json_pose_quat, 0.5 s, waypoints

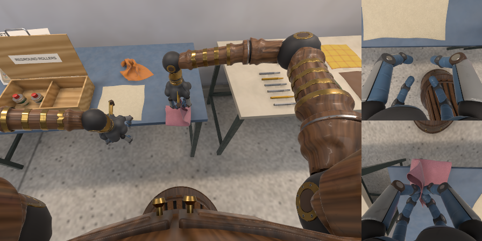R 622 -41 100, -1 -12 -99, 71 70 -9, 5, tips 0 -14 174, 10 3 173, -1 11 173, -11 -5 174. L 502 277 59, 34 0 -94, 66 -71 24, 70, tips 0 45 179, 45 0 179, 0 -45 179, -44 0 179. Base. Camera 105 -3 794, 51 -4 -86, -7 -100 0
{"right": {"position": [0.622, -0.041, 0.100], "rotation": [0.022, 0.384, 0.921, -0.058], "gripper": 0.005, "thumb": [0.000, -0.014, 0.174], "index": [0.010, 0.003, 0.173], "middle": [-0.001, 0.011, 0.173], "ring": [-0.011, -0.005, 0.174]}, "left": {"position": [0.502, 0.277, 0.059], "rotation": [0.067, 0.912, 0.374, 0.157], "gripper": 0.070, "thumb": [0.000, 0.045, 0.179], "index": [0.045, 0.000, 0.179], "middle": [0.000, -0.045, 0.179], "ring": [-0.044, 0.000, 0.179]}, "base": [0.000, 0.000, 0.000]}

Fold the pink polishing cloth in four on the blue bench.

{"right": {"position": [0.622, -0.012, 0.078], "rotation": [0.052, 0.382, 0.914, -0.126], "gripper": 0.000, "thumb": [0.000, -0.001, 0.166], "index": [-0.008, 0.000, 0.160], "middle": [0.000, -0.008, 0.160], "ring": [0.009, 0.000, 0.160]}}
